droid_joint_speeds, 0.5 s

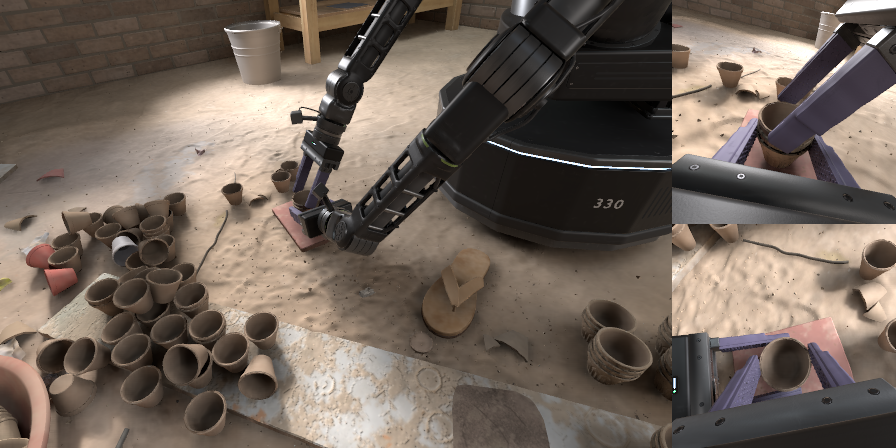R joints -37 100 -19 51 11 14 -9, 604 206 83, 37 28 -89, 61 -79 0, 65. L joints 52 100 23 48 42 51 33, 600 206 48, 57 -75 -34, -80 -60 0, 66. Torso joints 22. Camera 395 876 554, 15 -76 -63, -99 -16 -5

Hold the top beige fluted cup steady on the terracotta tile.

[0.00, 0.00, 0.00, 0.00, 0.00, 0.00, 0.00, 0.29, 0.00, 0.00, 0.00, 0.00, 0.00, 0.00, 0.00, 0.43, 0.000]
